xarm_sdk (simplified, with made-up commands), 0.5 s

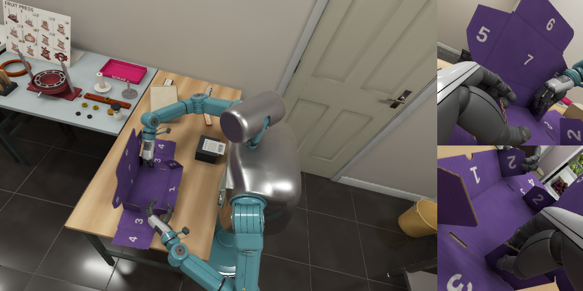R 506 -102 41, 1 1 -100, -1 100 1, 0, tips 15 41 124, 20 53 124, 3 50 125. L 398 115 85, 3 -98 -22, -98 1 -18, 42, tips 15 -18 124, 21 -75 125, 4 -75 125. Base. Camera 283 551 1070, -8 -63 -77, -98 -8 16
right.set_servo_cartesian([506.1, -102.2, 40.8, 179.4, 0.5, -179.3])
right.set_gripper_position(0)
right.move_thumb(15.3, 40.6, 124.1)
right.move_index(20.3, 52.6, 124.5)
right.move_middle(3.0, 50.4, 124.7)
left.set_servo_cartesian([398.4, 115.3, 84.6, -141.4, -73.6, -128.2])
left.set_gripper_position(372)
left.move_thumb(15.2, -18.3, 124.2)
left.move_index(20.7, -75.5, 125.3)
left.move_middle(3.8, -75.0, 125.2)
base.move(0.0, 0.0, 0.0)

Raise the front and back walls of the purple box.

right.set_servo_cartesian([506.2, -104.3, 31.1, 179.8, 0.0, -179.3])
right.move_thumb(19.3, 77.6, 103.1)
right.move_index(19.3, 30.6, 112.3)
right.move_middle(5.5, 36.4, 116.7)
left.set_servo_cartesian([447.7, 115.1, 86.4, -141.3, -73.4, -128.2])
left.set_gripper_position(376)
left.move_thumb(15.3, -17.9, 124.3)
left.move_index(20.7, -75.7, 125.4)
left.move_middle(3.8, -75.2, 125.2)
base.move(-0.1, -0.1, 0.0)
